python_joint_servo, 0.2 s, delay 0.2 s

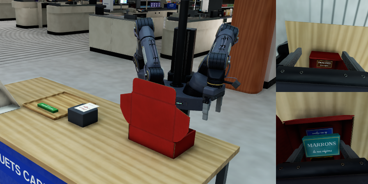R joints -29 56 -11 80 -12 53 -39, 523 -8 99, 0 1 -100, -93 36 0, 89. L joints -2 45 -5 58 -18 77 -109, 607 270 215, 0 3 -100, 93 -36 -1, 110. Torso joints 531. Base. Camera 1849 322 702, -90 -28 -32, -31 95 5
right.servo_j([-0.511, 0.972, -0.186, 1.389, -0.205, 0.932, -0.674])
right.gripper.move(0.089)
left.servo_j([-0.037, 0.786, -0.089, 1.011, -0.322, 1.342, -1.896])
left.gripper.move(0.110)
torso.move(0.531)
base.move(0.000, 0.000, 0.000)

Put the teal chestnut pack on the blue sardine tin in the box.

right.servo_j([-0.477, 1.079, -0.186, 1.394, -0.215, 0.816, -0.667])
right.gripper.move(0.077)
left.servo_j([-0.037, 0.785, -0.089, 1.012, -0.322, 1.342, -1.896])
